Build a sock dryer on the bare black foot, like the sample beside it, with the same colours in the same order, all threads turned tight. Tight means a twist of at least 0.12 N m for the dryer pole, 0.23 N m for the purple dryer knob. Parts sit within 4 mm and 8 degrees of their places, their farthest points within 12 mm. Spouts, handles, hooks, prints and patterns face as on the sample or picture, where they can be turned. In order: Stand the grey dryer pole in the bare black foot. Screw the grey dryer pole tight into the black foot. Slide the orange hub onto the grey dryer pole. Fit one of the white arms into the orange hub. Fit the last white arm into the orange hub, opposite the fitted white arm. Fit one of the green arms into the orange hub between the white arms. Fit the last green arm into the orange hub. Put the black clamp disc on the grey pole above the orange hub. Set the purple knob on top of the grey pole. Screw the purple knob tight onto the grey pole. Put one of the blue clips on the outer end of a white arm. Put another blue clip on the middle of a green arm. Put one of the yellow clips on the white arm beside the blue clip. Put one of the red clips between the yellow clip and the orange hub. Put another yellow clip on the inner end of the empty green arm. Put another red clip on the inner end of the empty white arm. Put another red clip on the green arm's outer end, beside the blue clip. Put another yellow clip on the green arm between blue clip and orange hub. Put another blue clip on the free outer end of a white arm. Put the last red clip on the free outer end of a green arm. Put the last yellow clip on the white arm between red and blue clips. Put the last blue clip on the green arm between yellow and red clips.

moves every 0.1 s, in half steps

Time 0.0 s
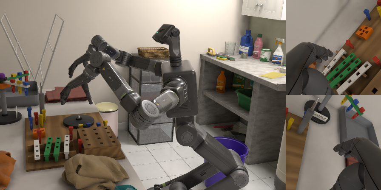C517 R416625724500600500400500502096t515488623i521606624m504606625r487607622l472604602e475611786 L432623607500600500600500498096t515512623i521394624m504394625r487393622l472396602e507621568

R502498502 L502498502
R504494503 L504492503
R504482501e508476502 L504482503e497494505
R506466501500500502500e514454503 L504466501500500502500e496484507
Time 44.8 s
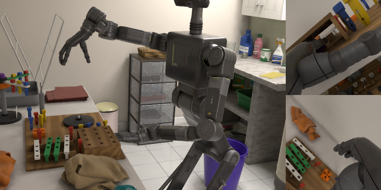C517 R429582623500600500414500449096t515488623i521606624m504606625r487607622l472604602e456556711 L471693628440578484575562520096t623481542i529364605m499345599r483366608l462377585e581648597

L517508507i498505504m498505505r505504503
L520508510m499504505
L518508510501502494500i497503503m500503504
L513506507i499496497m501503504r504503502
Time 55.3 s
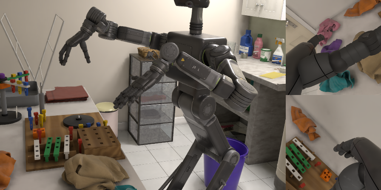C517 R429582622500600500414500449096t515488623i521606624m504606625r487607622l472604602e456556711 L502604545499600501586500551096t623481542i527357597m503348604r483355597l462377585e593590546

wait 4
L499498504
hold
hold
hold
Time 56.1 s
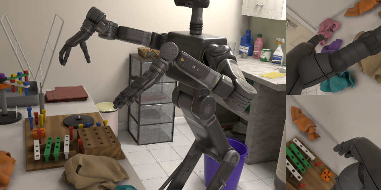C517 R429582622500600500414500449096t515488623i521606624m504606625r487607622l472604602e456556711 L502604545500600500586500551096t623481542i527357597m503348604r483355597l462377585e593590546

Lt489515530i498523521m503537521r502549523l508541520
Lt468526555i497534526m503542520r506593506l516577503
Lt440528565i498529520m502536513r507593461l514573468
Lt416517549l506540460
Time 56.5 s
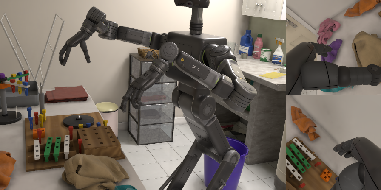C517 R429582622500600500414500449096t515488623i521606624m504606625r487607622l472604602e456556711 L502604545500600500586500551096t590507597i524387621m506389624r488449600l472453587e593590546

Lt429506526i500507503m500505501
Lr501501492l504500494
Lr500499496l501499495
Lt492499500
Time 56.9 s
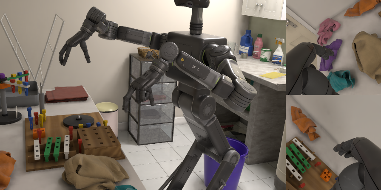C517 R429582622500600500414500449096t515488623i521606624m504606625r487607622l472604602e456556711 L502604545500600500586500551096t520513623i524394624m506394625r490460568l479461562e593590546

hold
B502497496
B507489485
B513478469
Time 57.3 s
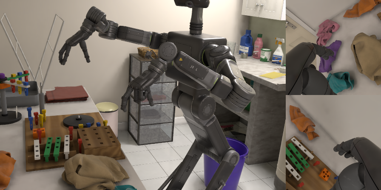C517 R427581625499600501413500450096t515488623i521606624m504606625r487607622l472604602e455556715 L498604547499600501587500550096t515513623i524394624m506394625r490460566l478461559e588590547

B519468454
L487498512498500498500 B524459443
B528453435
B528451432
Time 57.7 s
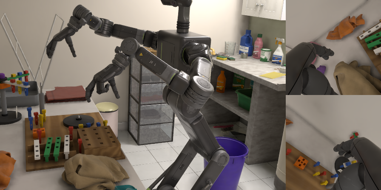C517 R402582661500600500406500465096t515488623i521606624m504606625r487607622l472604602e446557744 L459604571500600500594500535096t515512623i524394624m506394625r490460566l478461559e548590555

B527452433
B525457438
B521464448
B516472460
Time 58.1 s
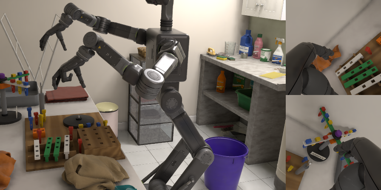C517 R384582700500600500402500482096t515488623i521606624m504606625r487607622l472604602e442556776 L425604602500600500598500518096t515512623i524394624m506394625r490460566l478461559e509590572

L505498495 B511482475
B505493490
hold
hold
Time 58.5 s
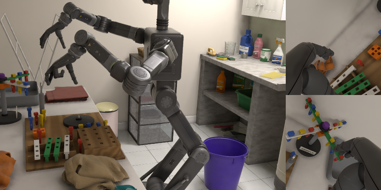C517 R380582714500600500401500488096t515488623i521606624m504606625r487607622l472604602e441556784 L415604614500600500599500512096t515512623i524394624m506394625r490460566l478461559e499590577

hold
hold
hold
hold
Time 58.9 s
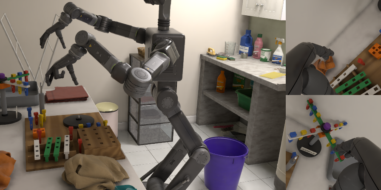C517 R381582713500600500401500488096t515488623i521606624m504606625r487607622l472604602e442556784 L415604613500600500599500512096t515512623i524394624m506394625r490460566l478461559e498590577

hold
hold
hold
hold
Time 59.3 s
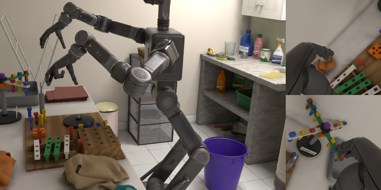C517 R380582713500600500401500488096t515488623i521606624m504606625r487607622l472604602e441556784 L415604613500600500599500512096t515512623i524394624m506394625r490460566l478461559e499590577

R501500504 L502500502
R501512504e500508500 L501510504e493524505
R501530504e500522500 L501526504e490550510
R502544502e498536502 L502544502e490568510
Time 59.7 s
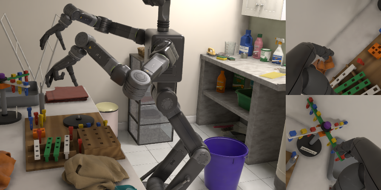C517 R380585714500600500401500488096t515488623i521606624m504606625r487607622l472604602e441558784 L415607613500600500599500512096t515512623i524394624m506394625r490460566l478461559e498595578

R502548500e498542502 L502548502e490570508
R502548500e496544501 L502548502e488570508
R502536502e496540501 L502534502e484564509
R504516503 L502516502e486544509
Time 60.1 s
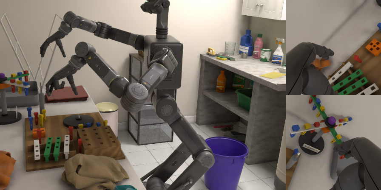C517 R380595713500600500401500488096t515488623i521606624m504606625r487607622l472604602e441567785 L415617613500600500599500512096t515512623i524394624m506394625r490460566l478461559e496609580

Le491520506
R504494503
L504498503
hold
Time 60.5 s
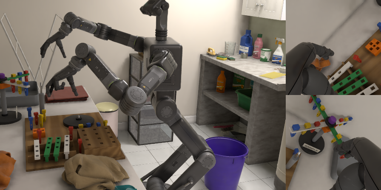C517 R381595713500600500401500488096t515488623i521606624m504606625r487607622l472604602e441568785 L415617613500600500599500512096t515512623i524394624m506394625r490460566l478461559e495611580

hold
R508502530 L489498522t500494502i500504501m500504500
R516504560 L474498546500502500500t500488502i500509501m500510500
R524508603 L458494577500504500500t500486501i500512501m500512500
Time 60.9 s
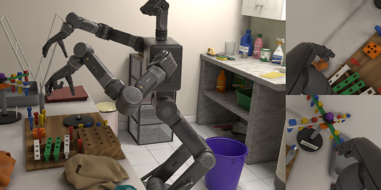C517 R382595718500600501401500488096t515488623i521606624m504606625r487607622l472604602e442569790 L413617617500600501599500512092t515506625i524399625m506398625r490460566l478461559e491612583

R533510629 L445494601498506500500t500490500i500512500m500512500
R536514644 L434494613498506500500t500492499i500511500m500512500
R538516644 L432494615500506502500t500490500i500511500m500512500
R537522638 L434496613500506502500t500488500i500511500m500512500
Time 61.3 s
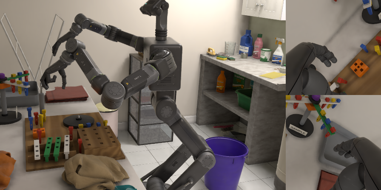C517 R388599746500600500401500488096t515488623i521606624m504606625r487607622l472604602e454574812 L400617638501600500600499507063t515492625i524415626m506415625r490460566l478461559e473612597

R537526630 L434498613500506502500t500489500i500511500m500511500
R530526604 L434500613500506500500i500505500m500505500
R521520576 L432502613502506502500t500498500i500503500m500503500
R511510537 L433504611502506502500i500502500
